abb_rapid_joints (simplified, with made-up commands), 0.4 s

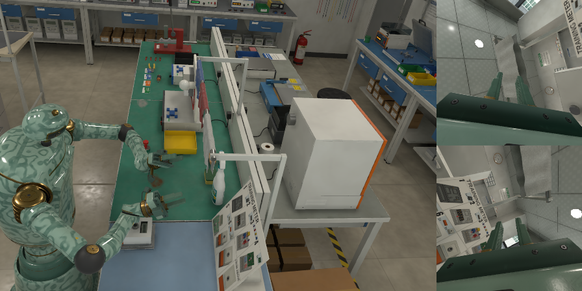R joints 95 47 -102 119 -9 -96 48, 624 -190 1103, 92 0 38, -38 -2 92, 27. L joints 81 28 -80 105 -47 -54 -3, 613 -4 1160, 68 -48 56, 73 39 -56, 29. Torso joints 246. Base. Camera 554 -1221 2107, 15 80 -58, 99 -12 9
T_ROB_R: MoveAbsJ [95.4,47.0,-101.9,118.8,-8.8,-95.8,47.9], v10, fine, tool0;
T_ROB_R: g_MoveTo 27.5;
T_ROB_L: MoveAbsJ [81.4,28.5,-79.6,104.7,-47.2,-53.7,-3.2], v10, fine, tool0;
T_ROB_L: g_MoveTo 29.0;
Set_torso [246.1];
Set_base [0.0,0.0,0.0];

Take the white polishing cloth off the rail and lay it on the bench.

T_ROB_R: MoveAbsJ [92.9,40.6,-101.2,106.3,-22.9,-97.9,55.8], v150, fine, tool0;
T_ROB_L: MoveAbsJ [73.6,22.2,-73.3,93.2,-64.2,-61.4,20.1], v150, fine, tool0;
Set_base [0.0,-0.1,0.0];
